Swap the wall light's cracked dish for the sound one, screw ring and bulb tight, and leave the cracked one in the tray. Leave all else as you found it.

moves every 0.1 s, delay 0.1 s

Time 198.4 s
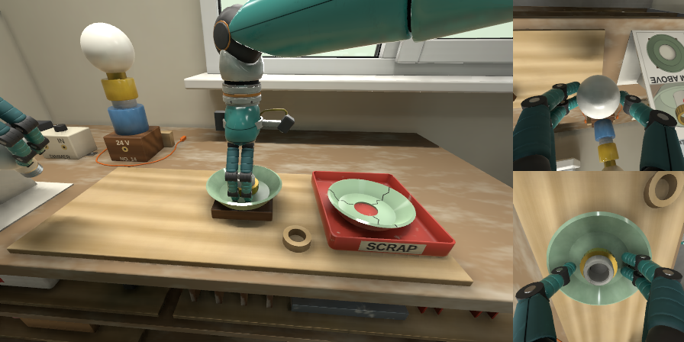C529 R494556337500600500490500401065t500458646i512541647m488540646e544486283 L414532318491592539402485512051t500535645i512467646m488468646e364456250 E509529

hold
Rt500508500i500492500m500492500
Rt500512500i500488500m500488500
Rt500512500i500488500m500488500
Rt500511500i500488500m500489500
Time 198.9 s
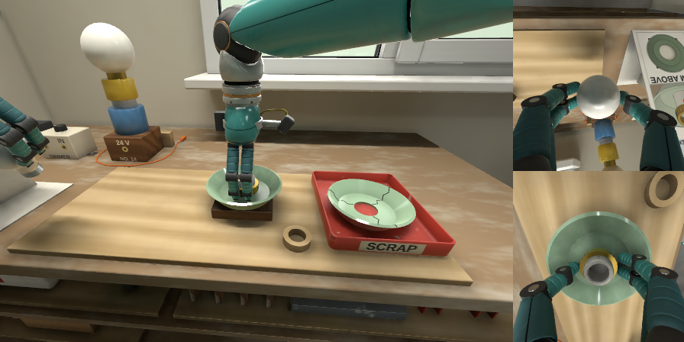C529 R494556337500600500490500401048t500467646i512532647m488532647e544486283 L414532318491592539402485512051t500535645i512467646m488468646e364456250 E509529

Rt500505498i500498499m500498499
Rt500512496i500494498m500492498
Rt500520493i500488496m500487496
Rm500486497
R500499500500505500500t500521494i500486497m500484496
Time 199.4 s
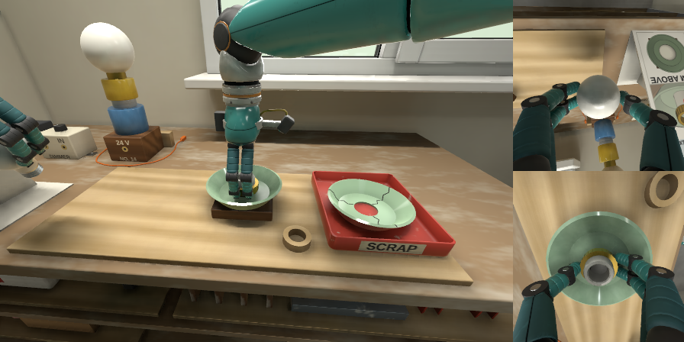C529 R494556337500600500490500401045t500468645i512530646m488531646e544486283 L414532318491592539402485512051t500535645i512467646m488468646e364456250 E509529

R499499500500514500500i500486497
R499500500500528500500
R500500500500544500500e499498500
R500500500501552500500
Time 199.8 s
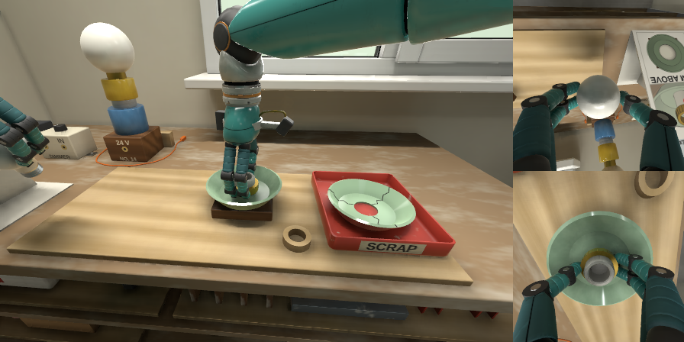C529 R494556337500600500459500409045t500469645i512530646m488531646e544486283 L414532318491592539402485512051t500535645i512467646m488468646e364456250 E509529

R500501500501555500500
R500500500500556500500
R500500500500556500500
R500501500500556499500
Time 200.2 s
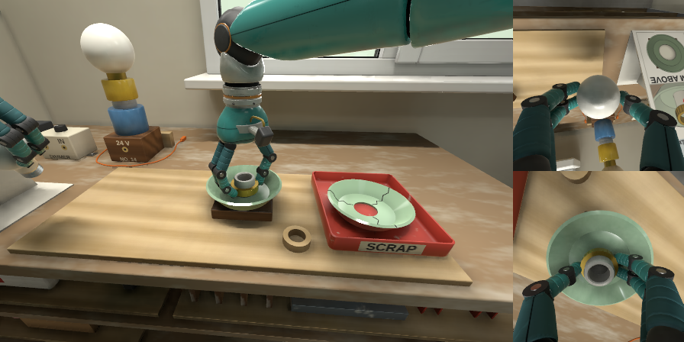C529 R494556337500600500405500470045t500469645i512530646m488531646e544488282 L414532318491592539402485512051t500535645i512467646m488468646e364456250 E509529

R500500500500555500500e499500500
R500500500501555500500
R500500500500555499500
R500500501500556499500
